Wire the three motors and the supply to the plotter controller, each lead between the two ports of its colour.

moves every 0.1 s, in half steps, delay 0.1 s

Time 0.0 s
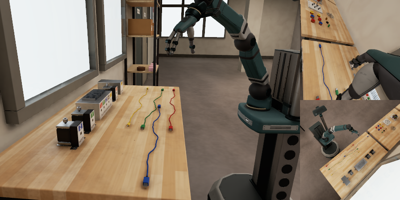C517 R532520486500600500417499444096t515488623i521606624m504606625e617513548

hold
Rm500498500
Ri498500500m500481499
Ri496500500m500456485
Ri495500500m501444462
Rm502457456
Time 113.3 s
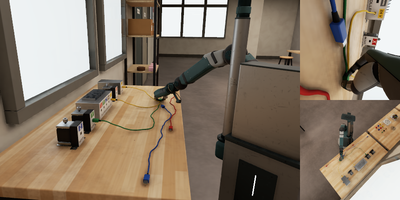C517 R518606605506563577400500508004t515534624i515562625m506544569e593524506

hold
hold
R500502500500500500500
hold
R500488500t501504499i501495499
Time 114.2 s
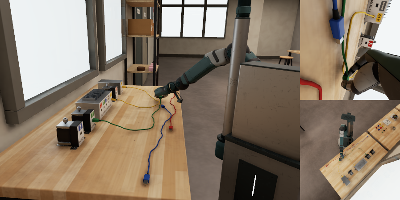C517 R519599604503554584400500504004t515534624i515562625m506544567e594522504

R548442472500504500500i501495498
R556454467
R552464470500504500500t501507498i501494498
R537476480t501508498i501493498m500500499
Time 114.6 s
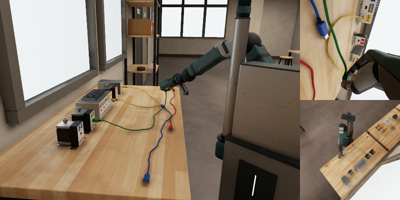C517 R527587599504554584400500505005t515533624i516561625m507545565e602512496

R518488492t500507498i500495498m500500498
Rt500506499i500495499
hold
Rt501505499m500500501
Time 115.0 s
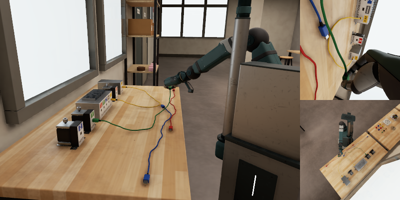C517 R532584596505554584400500506004t515534624i515562625m507545564e606509492

hold
hold
R502500501
hold
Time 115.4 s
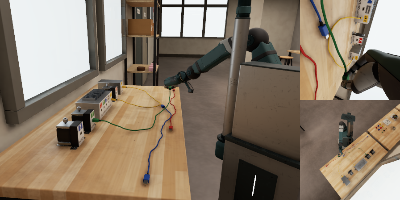C517 R532584596505554584400500507004t515534624i515562625m507545564e606509492

hold
hold
B502500501
B508500507
B516500516
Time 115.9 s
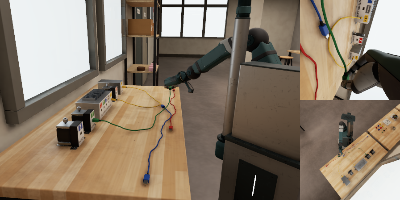C517 R532584596506554584400500507004t515534624i515562625m507545564e606509492

B525501525
R500500500 B534501532
B542501538
R500500500 B548502545
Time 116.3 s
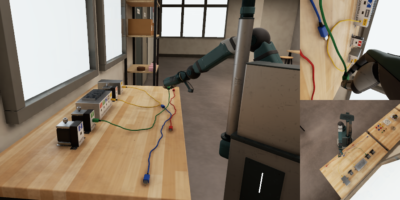C517 R530584596500554584400500500004t515534624i515562625m507545564e610509498

B554503552
B559503556
B564503559
R500498500 B567504563
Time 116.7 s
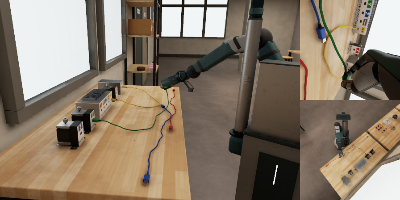C517 R525584597487554583401500485004t515534624i515562625m507545564e619509512

B569504566
R499500499 B570504566
B570504565
B569504565
